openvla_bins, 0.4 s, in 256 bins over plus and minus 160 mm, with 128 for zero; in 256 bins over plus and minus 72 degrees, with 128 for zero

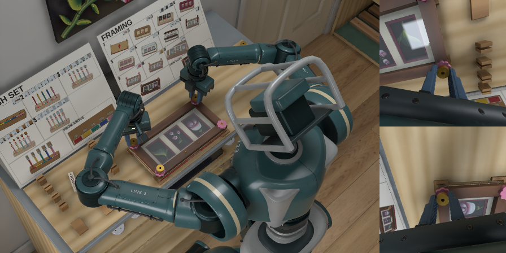R 21 -102 1888, -3 55 83, 78 54 -32, 23. L -183 46 1782, -3 56 83, -96 21 -17, 23. Base. Camera 1588, 3 -55 -83

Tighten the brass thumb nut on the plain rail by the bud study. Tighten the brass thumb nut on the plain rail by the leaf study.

128 128 128 127 146 155 28 127 128 128 127 146 155 28 128 128 128
